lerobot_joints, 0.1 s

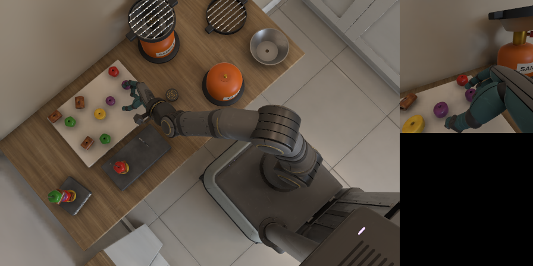R joints -19 20 12 121 50 -31 29, 537 228 63, 52 61 -60, 76 -65 0, 39, tips 13 4 105, 13 74 106, 5 36 62. Torso joints 528. Base. Camera 182 243 1084, 12 -11 -99, -66 -75 0
{"j1.pos": -19.4, "j2.pos": 19.9, "j3.pos": 12.2, "j4.pos": 121.2, "j5.pos": 49.8, "j6.pos": -31.1, "j7.pos": 28.8, "grip.pos": 48, "thumb_x.pos": 12.7, "thumb_y.pos": 4.1, "thumb_z.pos": 104.6, "index_x.pos": 12.9, "index_y.pos": 74.1, "index_z.pos": 105.6, "middle_x.pos": 5.0, "middle_y.pos": 36.4, "middle_z.pos": 62.4, "t1.pos": 528.3, "forward.pos": 0.0, "left.pos": 0.0, "turn_left.pos": 0.0}

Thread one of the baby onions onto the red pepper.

{"j1.pos": -21.1, "j2.pos": 24.1, "j3.pos": 11.9, "j4.pos": 116.1, "j5.pos": 52.7, "j6.pos": -31.5, "j7.pos": 25.8, "grip.pos": 42, "thumb_x.pos": 12.7, "thumb_y.pos": 8.1, "thumb_z.pos": 104.6, "index_x.pos": 12.9, "index_y.pos": 70.1, "index_z.pos": 105.6, "middle_x.pos": 5.0, "middle_y.pos": 36.4, "middle_z.pos": 62.5, "t1.pos": 528.3, "forward.pos": 0.0, "left.pos": 0.1, "turn_left.pos": 0.0}
